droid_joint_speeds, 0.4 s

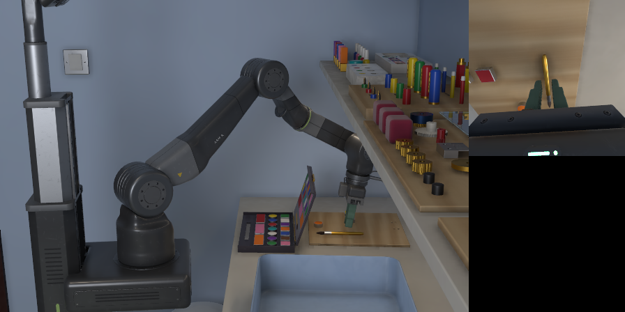R joints -26 62 56 5 69 33, 638 229 50, -15 2 -99, -15 -99 0, 17. Torso joints 425. Base. Camera 182 -1568 731, 7 97 -25, 100 -7 -2

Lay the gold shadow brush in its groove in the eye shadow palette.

[0.00, 0.06, 0.00, 0.00, -0.07, -0.01, 0.85, 0.000, 0.000, 0.000, 0.000]
